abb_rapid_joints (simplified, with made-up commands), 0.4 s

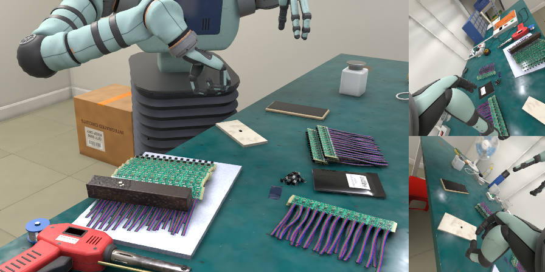R joints 72 43 -44 114 101 -85 23, 474 -7 96, -1 4 -100, 21 98 3, 6, tips 15 26 90, 15 53 91, 5 37 62. L joints 102 69 -55 124 111 -115 114, 515 147 243, 0 0 -100, -100 0 0, 81, tips 13 10 103, 18 -89 104, 3 -90 105. Torso joints 129. Camera 1371 -207 392, -90 19 -39, 20 98 1
T_ROB_R: MoveAbsJ [71.6,43.1,-43.6,114.0,100.7,-85.2,22.8], v10, fine, tool0;
T_ROB_R: g_MoveTo 6.2;
T_ROB_R: Set_thumb [14.9,26.0,90.1];
T_ROB_R: Set_index [15.0,53.0,91.5];
T_ROB_R: Set_middle [5.4,36.6,62.2];
T_ROB_L: MoveAbsJ [101.6,69.3,-54.6,123.6,111.3,-114.9,113.8], v10, fine, tool0;
T_ROB_L: g_MoveTo 80.6;
T_ROB_L: Set_thumb [12.7,10.3,103.3];
T_ROB_L: Set_index [17.8,-89.0,104.3];
T_ROB_L: Set_middle [3.5,-89.5,105.2];
Set_torso [129.3];

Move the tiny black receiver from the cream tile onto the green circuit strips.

T_ROB_R: MoveAbsJ [71.6,31.1,-46.1,101.0,104.4,-86.5,1.7], v200, fine, tool0;
T_ROB_R: g_MoveTo 6.9;
T_ROB_R: Set_thumb [14.9,24.9,90.1];
T_ROB_R: Set_index [15.0,53.1,91.6];
T_ROB_R: Set_middle [5.4,36.6,62.4];
